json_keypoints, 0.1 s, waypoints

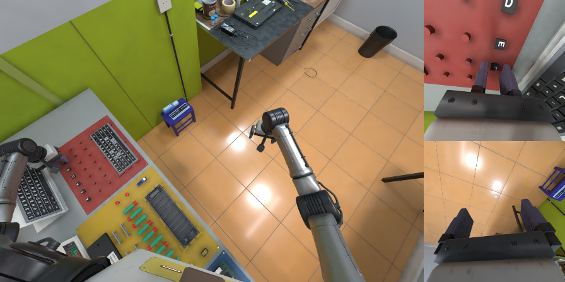R 565 -139 58, 0 0 -100, 0 100 0, 94. L 212 744 33, 0 0 -100, -86 52 0, 26. Camera 214 14 772, 35 9 -93, 26 -97 0
{"right": {"points": [565.0, -139.4, 178.5, 565.1, -196.5, 58.5, 565.1, -82.5, 58.5]}, "left": {"points": [212.1, 743.7, 153.1, 192.3, 755.7, 33.2, 231.7, 731.9, 33.1]}}

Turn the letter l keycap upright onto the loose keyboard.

{"right": {"points": [564.8, -138.9, 179.1, 564.4, -196.0, 59.1, 565.3, -82.0, 59.0]}, "left": {"points": [211.3, 743.8, 143.1, 191.9, 755.7, 23.1, 231.4, 732.1, 23.2]}}
